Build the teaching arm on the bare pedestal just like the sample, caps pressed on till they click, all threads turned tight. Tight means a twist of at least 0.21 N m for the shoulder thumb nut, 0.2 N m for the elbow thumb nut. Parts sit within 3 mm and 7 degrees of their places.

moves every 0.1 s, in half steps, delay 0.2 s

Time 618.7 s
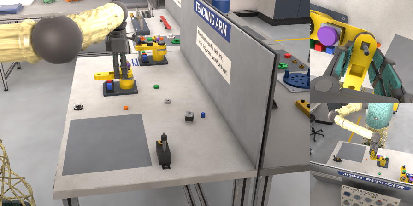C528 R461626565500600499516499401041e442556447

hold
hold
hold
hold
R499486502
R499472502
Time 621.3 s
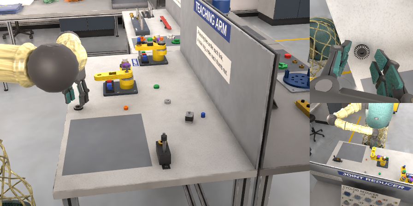C528 R418650553500600499594500465053e440570437

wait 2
R500514500
R500528500
R500532500e501520498
R500526500e500518500
R500514500e500512500
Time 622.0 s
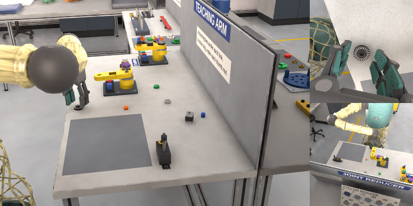C528 R418653553500600499594499465053e440573437

hold
hold
hold
R498500499500500500475
hold
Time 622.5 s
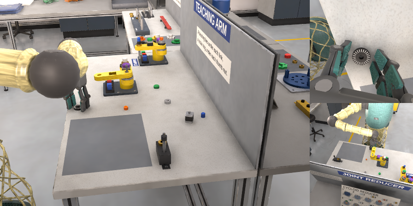C528 R418656553500600500594500465053e440574437

R500500500
hold
R500498500
R500490500
R499474502
